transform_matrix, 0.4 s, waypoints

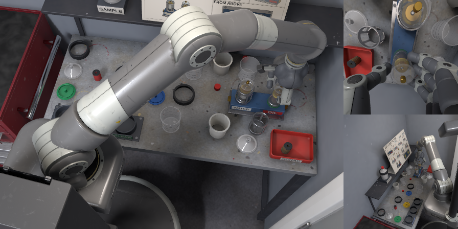R 501 -515 129, 3 0 -100, 98 19 3, 43, tips 0 -31 176, 30 23 177, 0 35 179, -30 23 177. Base. Camera -183 -330 1199, 43 12 -90, 24 -97 -1
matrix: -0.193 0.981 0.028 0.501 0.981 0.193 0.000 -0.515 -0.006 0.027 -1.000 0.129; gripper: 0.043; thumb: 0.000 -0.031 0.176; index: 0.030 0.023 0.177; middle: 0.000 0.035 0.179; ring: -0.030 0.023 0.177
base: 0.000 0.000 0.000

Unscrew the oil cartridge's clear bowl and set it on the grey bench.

matrix: -0.867 0.498 0.017 0.503 0.498 0.867 0.017 -0.517 -0.007 0.023 -1.000 0.128; gripper: 0.028; thumb: 0.000 -0.022 0.173; middle: 0.000 0.020 0.176
